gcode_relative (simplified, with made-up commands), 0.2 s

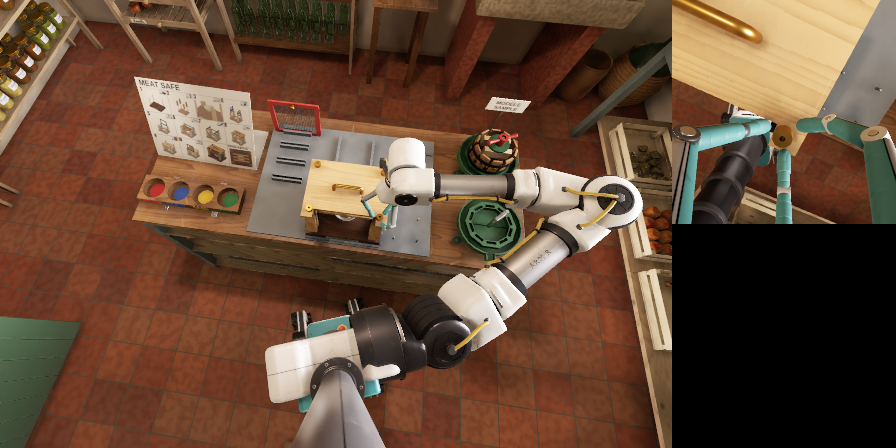R 368 -223 214, -4 8 -100, -45 -89 -5, 33, tips 0 -23 199, 20 11 199, -20 11 199. Base. Camera 50 -21 1078, 35 -7 -93, -21 -98 0

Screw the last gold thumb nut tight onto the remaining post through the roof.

G91 G1 X-0.5 Y1.1 Z0.9 A0.1 B0.1 C-0.7 S22.8
M100 (thumb) 0.0 4.9 0.0
M100 (index) -2.0 -1.1 0.0
M100 (middle) 1.4 -0.9 0.0
